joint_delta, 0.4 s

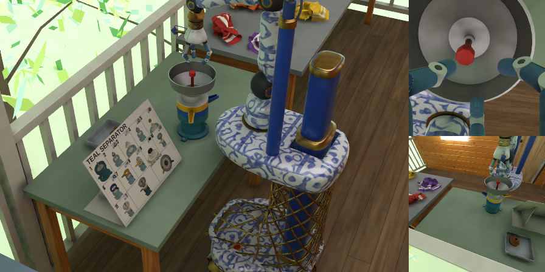R joints -50 -6 -52 117 -4 67 106, 387 -24 1096, 0 1 -100, -28 -96 -1, 52, tips 0 -34 146, 30 17 146, -29 17 146. Torso joints 543. Base. Camera -616 1555 2242, 40 -66 -64, -85 -52 1

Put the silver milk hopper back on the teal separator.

R521487435466484541416501t500500500i499500500m500500500 B500500500
